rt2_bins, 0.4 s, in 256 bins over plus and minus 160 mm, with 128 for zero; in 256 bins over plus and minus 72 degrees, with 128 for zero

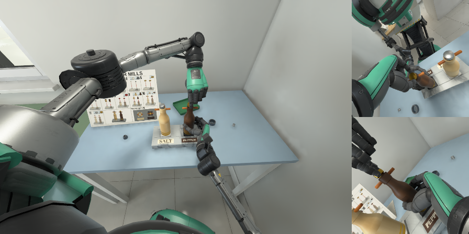R 499 118 112, 49 86 -14, 87 -49 0, 47, tips 15 13 124, 20 75 125, 4 76 125, -12 75 121, -28 90 109. L 500 124 225, 0 0 -100, 91 41 0, 9, tips 15 -29 124, 16 -63 125, 7 -43 71, -10 -40 63, -21 -39 57. Base. Head 21 40. Camera 113 31 530, 66 28 -70, 36 -93 -3

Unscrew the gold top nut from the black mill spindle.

0 128 128 128 128 128 128 169 128 128 128 128 128 128 128 128 128 128 128 128 128 128 128 128 127 129 128 128 189 255 128 128 128 128 128 128 128 128 124 128 128 125 128 128 126 128 128 128 128 128
